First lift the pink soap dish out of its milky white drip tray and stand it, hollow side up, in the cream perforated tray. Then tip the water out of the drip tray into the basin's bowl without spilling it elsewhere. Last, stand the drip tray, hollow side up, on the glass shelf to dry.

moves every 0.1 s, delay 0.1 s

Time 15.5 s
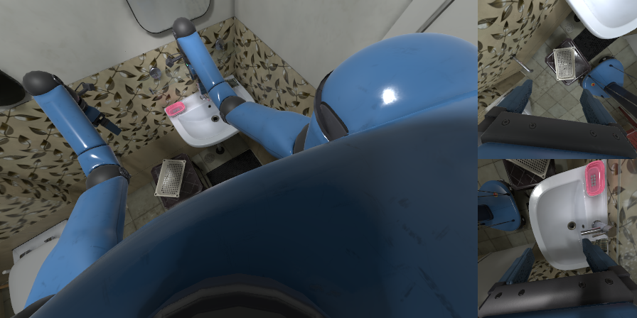C569 R456646402499600500449499586094e499613339 L367644342499600503593502464094e410613278 E466569

hold
E510492
E536474
E567451
E589435
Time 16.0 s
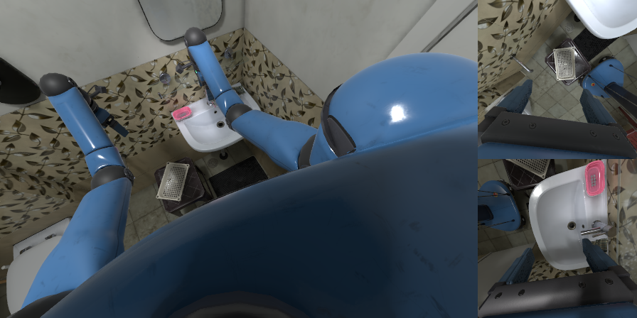C563 R478648405499600500461499592094e512614337 L381646357499600503588502452094e416614288 E473563

E593432
E575445
hold
hold
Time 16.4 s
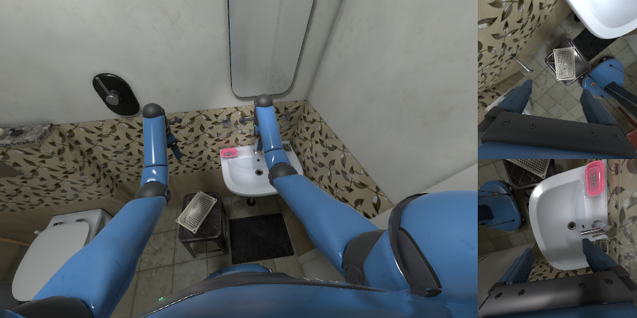C549 R536652400499600501494499600094e546618324 L429650387500600503567502426094e438618310 E493549

hold
hold
hold
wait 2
R492493505504499501460 L496498498504500501460
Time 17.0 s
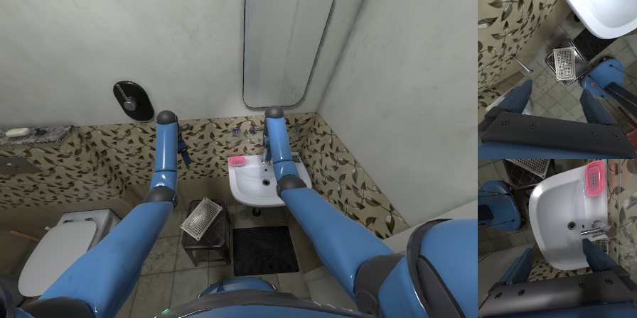C548 R540652399499600501496499600094e548618323 L432650388500600503565502424094e440619311 E494548

R483486512508499501460 L490496496509500502460
R476481516510499501460 L476491489512500504460
R473479517511498501500 L462486481512500505460
R471477519513498502460 L455484477511500506460
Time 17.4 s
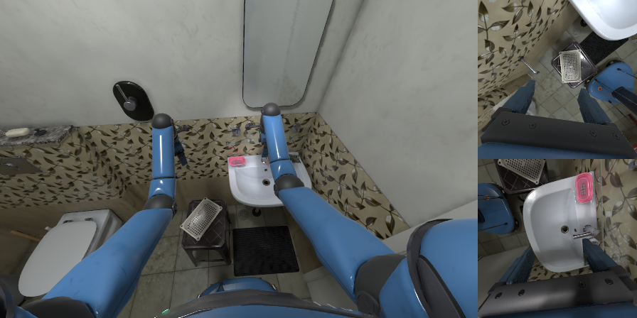C548 R532646404497599513495487599082e543616323 L425647385496598518565516425069e436628303 E494548

R471477519513498502460 L455484476509499507460
R472478519512498502460 L456484476508499507471
R473478520512498502472 L456484477507499506500
R473477520513498502500 L456484476506499506500
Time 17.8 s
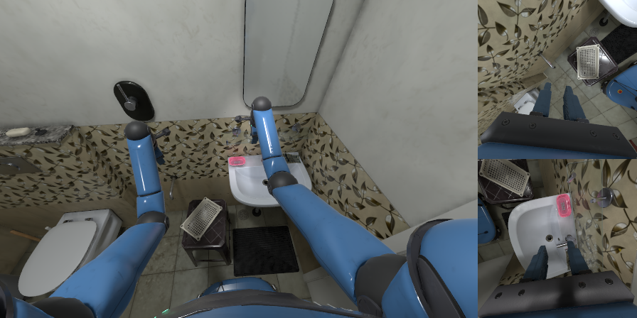C548 R519636413494595531492468595025e538613325 L405640374486594532563533430019e430634295 E494548

R473478518513498501500 L456483476506500506500
R477481515511498501500 L456483475505499506500
R481484512508499501500 L456483475504499505500
R490491507505500501500 L458485476504499504500
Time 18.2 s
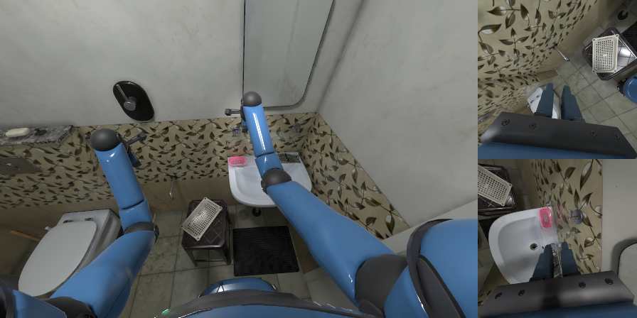C548 R508627421491588547490452587018e533610325 L385632364478589540560544434019e422636289 E494548

L461486478504499504500
L470488483503500503500
L480491489502500502500
L490495494
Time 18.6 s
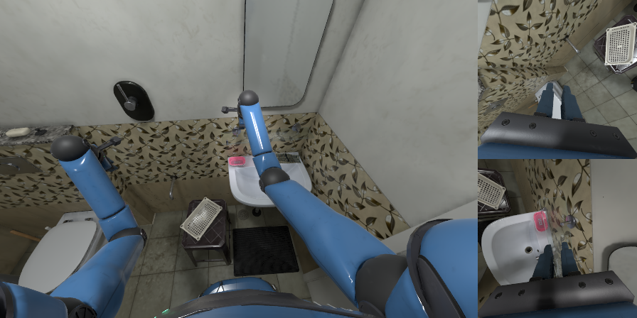C548 R507626422491586549490450586018e533611325 L370627355474586544558551437019e415636285 E494548

hold
hold
hold
L500500500
R500503499e500503500 L500503500e500504500
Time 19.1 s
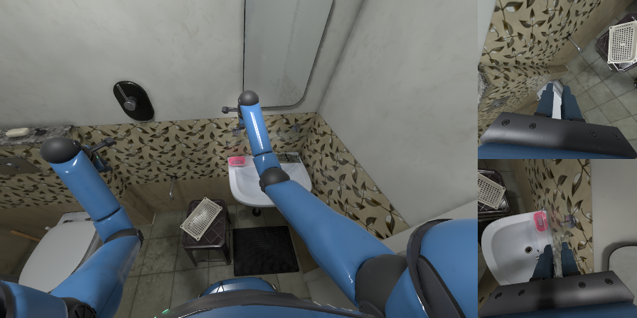C548 R507626422491586549491450586018e533611325 L368626354473585545558551437019e414636285 E494548

R500507499e500507500 L500507499e500508500
R500510500e500511500 L500510500e500511500
R500513500e500513501 L500513500e500514500
R500517500e500517500 L500517500e500518500
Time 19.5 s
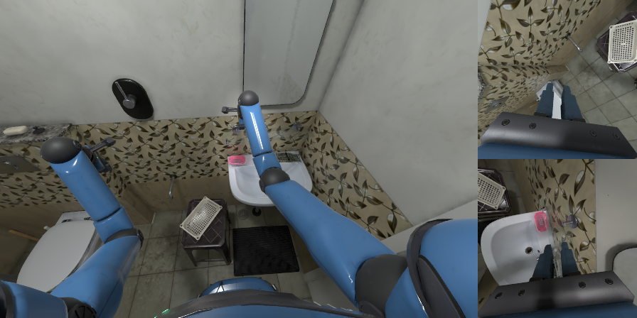C548 R507626422491586549490450586018e533611325 L368626354473585545558551437019e415636285 E494548

R500520500e500520500 L500520500e501520500
R500523500e500521500 L500522500e501522499
R500525500e501523499 L500525500e502523497
R500524499e501522499 L500524499e502523498
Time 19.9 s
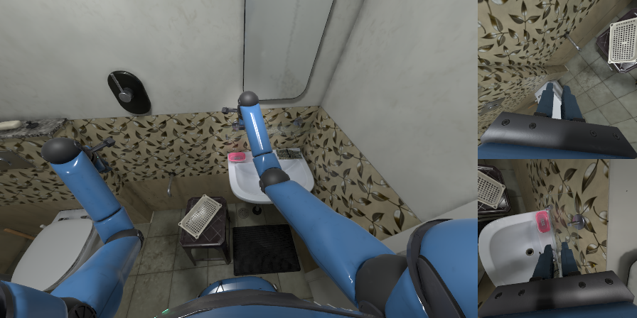C548 R507627422491587549490450586018e533611324 L368628354473585545558551437019e415636284 E494548

R500520499e500520500 L501520499e501521499
R500517500e500519500 L501518500e500519500
R500518500e500519500 L500519500e500520500
R500520500e500520500 L500520500e500520500
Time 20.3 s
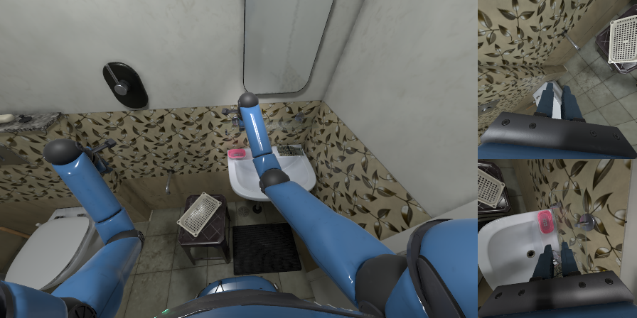C548 R507628422491586549491450586018e533612324 L368628354473585545558551437019e415637284 E494548

R500519500e500520500 L500519499e500520500
R500519500e500520500 L500519499e500520500
R501518499e500519500 L500518500e500520500
R501518499e500519500 L500518500e500519500
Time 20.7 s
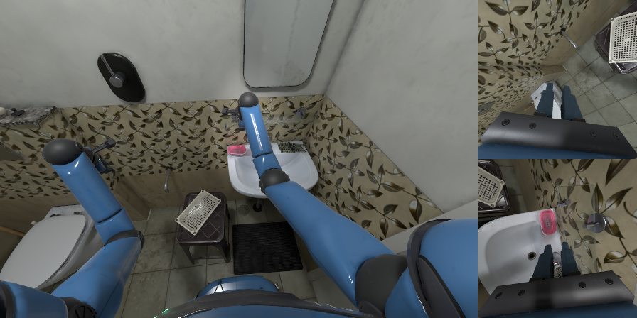C548 R507628422491587549490450586018e533612324 L368628354473585545558551437019e415637284 E494548

R500518500e500518501 L500518500e500519500
R500519500e500519501 L500518500e500520500
R500520500e500520500 L500520500e500521500
R500520500e500520500 L500520499e500521500
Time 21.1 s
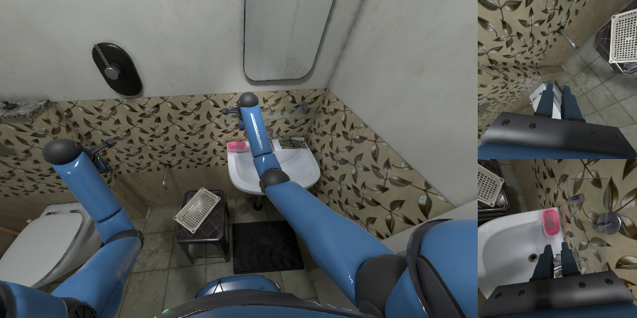C548 R507627422491586549491450586018e533611324 L368628354473585545558551437019e415636284 E494548

R500521499e500521500 L500521499e501521499
R500519499e500520500 L500520500e501520499
R500518500e500519500 L500519500e501520500
R500518500e500519501 L500518500e500520500
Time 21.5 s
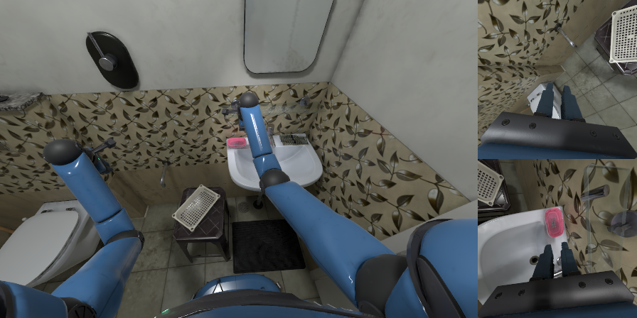C548 R507628422491586549491450586018e533611324 L368628354473585545558551437019e415637284 E494548

R500520500e500520500 L500519500e500520500
R500520500e500520500 L500519500e500520500
R500520499e500520500 L501520499e501521499
R500518499e500519500 L501519499e500520500
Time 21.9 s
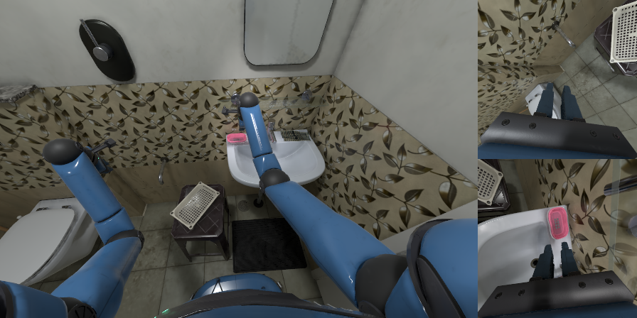C548 R507628422491587549491450586018e533612324 L368628354473585545558551437019e415637284 E494548

R500518500e500519500 L500519500e500520500
R500519500e500519500 L500519500e500520500
R500520500e500520500 L500519500e500520500
R500520500e500520500 L500519500e500520500
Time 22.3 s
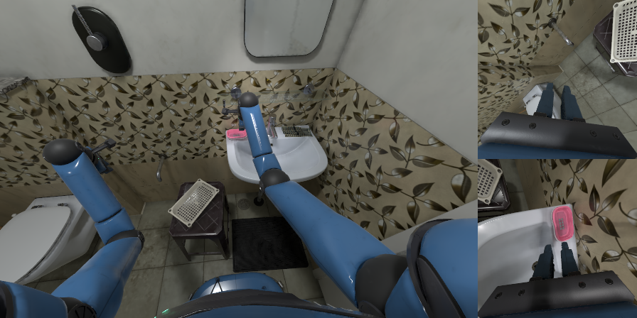C548 R506628422491586549490450586018e533611324 L368628354473585545558551437019e415637284 E494548

R501518499e500520500 L500518500e500520500
R501519499e500520500 L500519499e500520500
R500520500e500520500 L500520499e501521499
R500519500e500519501 L500519500e500520500
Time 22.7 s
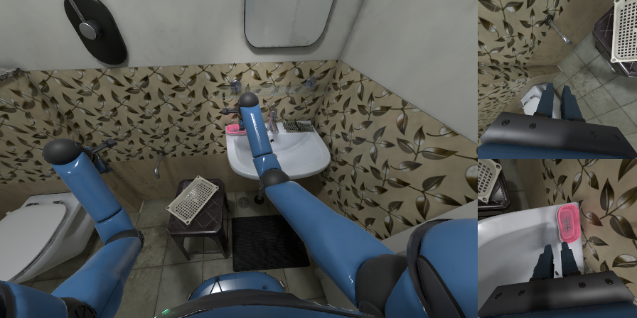C548 R507628422491587549491450586018e533612324 L368628354473585545558551437019e415637284 E494548

R500518500e500519501 L500519500e500520500
R500518500e500519501 L500518500e500520501
R500515500e500518501 L500515500e499518502
R500512499e500515501 L500511500e499515502
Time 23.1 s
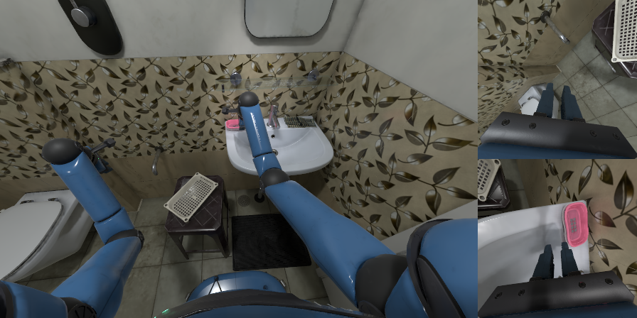C548 R507626422491586549491450586018e533611325 L368627354473585545558551437019e415636285 E494548

R500508499e500510501 L500508500e500510501
R500504500e500505500 L500504499e500506500
hold
hold
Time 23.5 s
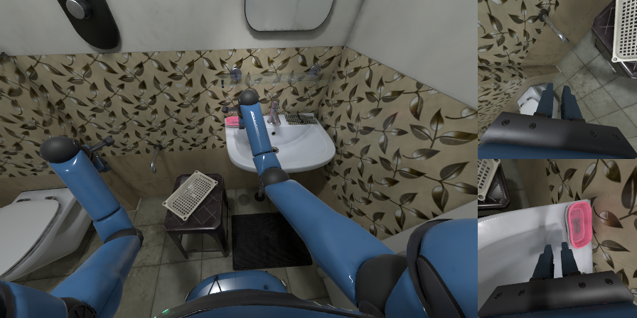C548 R507625422491586549490450586018e533610325 L368626354473585545558551437019e414636285 E494548

L500500500
R500501499
hold
R499501502
R496503509
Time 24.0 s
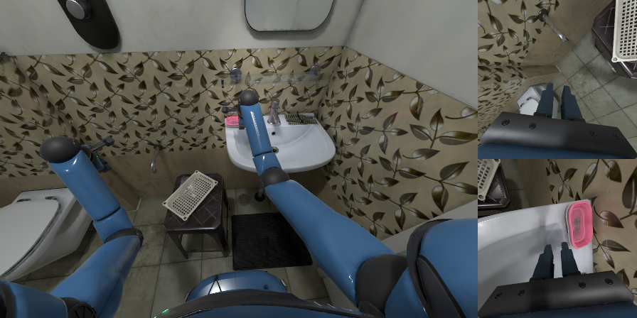C548 R506626423491586549491450586018e533610325 L368626354473585545558551437019e414636285 E494548

R493506517
R490508523500501500500
R489509525
R490507521500501500500
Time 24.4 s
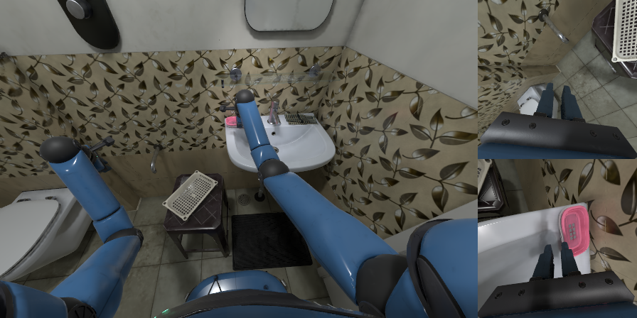C548 R502629432491587549491451586018e530600330 L368626354473585545558551437019e414636285 E494548

R494504513
R497501506
hold
hold
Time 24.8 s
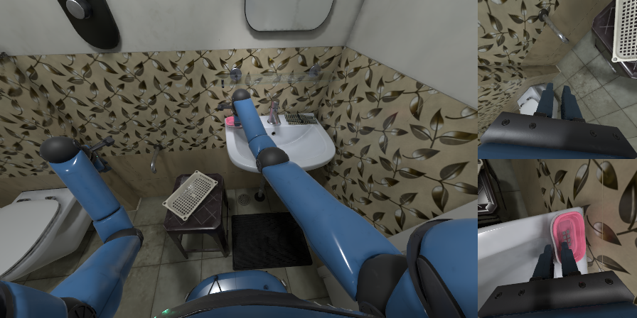C548 R501631436492587549492451587018e529593332 L368626354473585545558551437019e414636285 E494548

hold
R500504502
R500508505
R500509506
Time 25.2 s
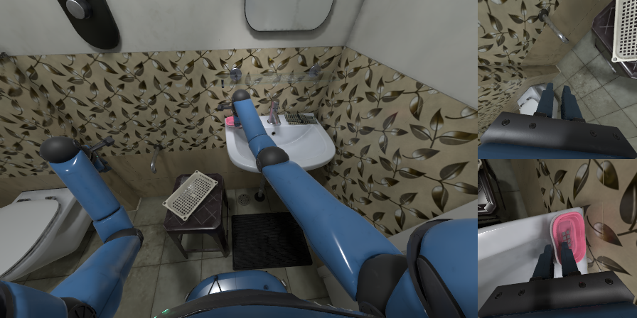C548 R500632437492587549492450586018e529592332 L368626354473585545558551437019e414636285 E494548

R499509505
hold
R500501500
hold
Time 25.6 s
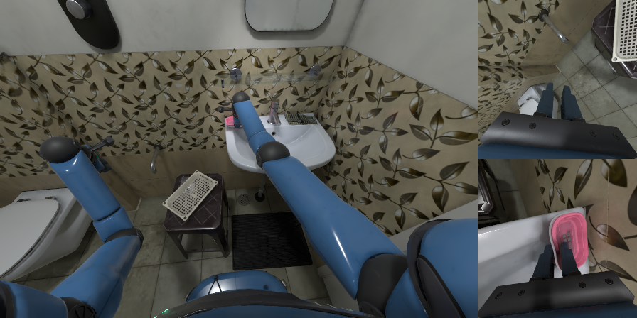C548 R500635438492587549492450586018e529589333 L368626354473585545558551437019e414636285 E494548

R500500500500500500481
hold
hold
hold
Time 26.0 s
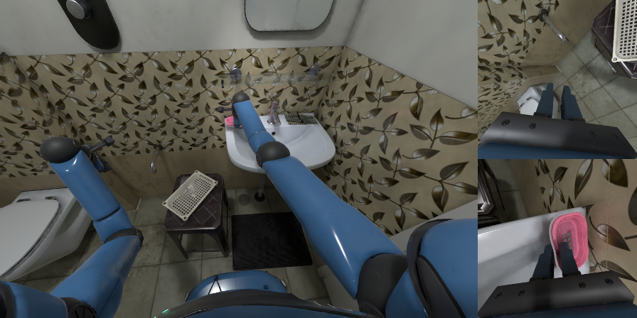C548 R500635438492587549492451587007e529589333 L368626354473585545558551437019e414636285 E494548

hold
hold
hold
hold
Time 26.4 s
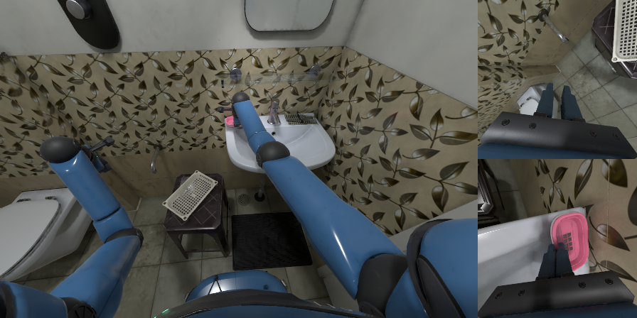C548 R500635438492587549492451587006e529589333 L368626354473585545558551437019e414636285 E494548

R500489498
R498481494
R488483486500498500500
R476490479500496500500
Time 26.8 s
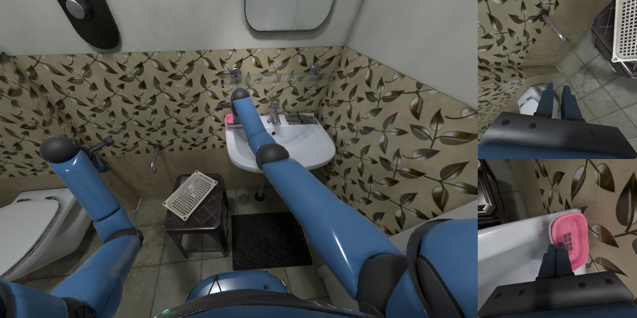C548 R498629435491587549491450586006e528593332 L368626354473585545558551437019e414636285 E494548

R465494472499494500500
R460496467499493500500
R457498465499492500500
R457500464499491500500
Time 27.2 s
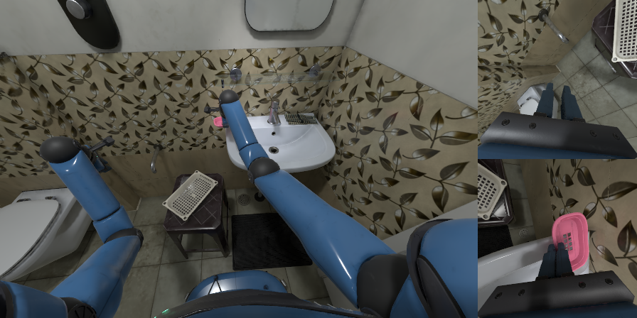C548 R481627421486587547482451585006e521602325 L368626354473585545558551437019e414636285 E494548

R459506463499491500500
R462514463499491500500
R467523464499490500500
R472530464500490500500
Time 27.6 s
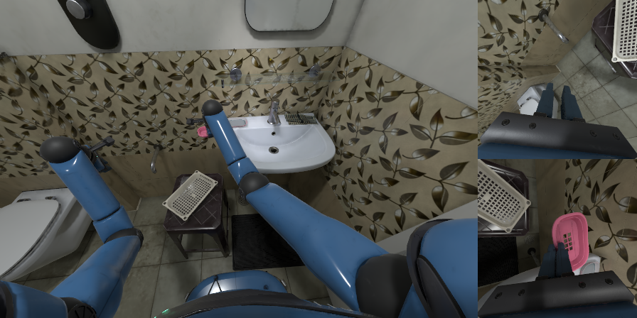C548 R464633405479588544469452582006e515612316 L368626354473585545558551437019e415636285 E494548

R477536466500490500500
R482541468500490500500
R484542470500490500500
R484542470500490501500
